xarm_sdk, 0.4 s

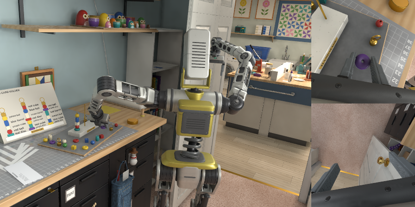R 471 -173 394, 0 0 -100, 0 100 0, 110. L 209 512 66, 66 -12 -74, -18 -98 0, 32. Base. Camera -1425 215 719, 96 -1 -29, 1 -100 7
right.set_servo_cartesian([470.6, -172.6, 393.9, 180.0, 0.0, 180.0])
right.set_gripper_position(850)
left.set_servo_cartesian([208.9, 511.6, 65.9, -179.8, -41.9, -10.5])
left.set_gripper_position(248)
base.move(0.0, 0.0, 0.0)

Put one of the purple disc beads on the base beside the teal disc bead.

right.set_servo_cartesian([470.8, -172.4, 393.9, 180.0, 0.0, 180.0])
left.set_servo_cartesian([225.2, 554.1, 126.0, -179.9, -42.1, 22.7])
left.set_gripper_position(0)
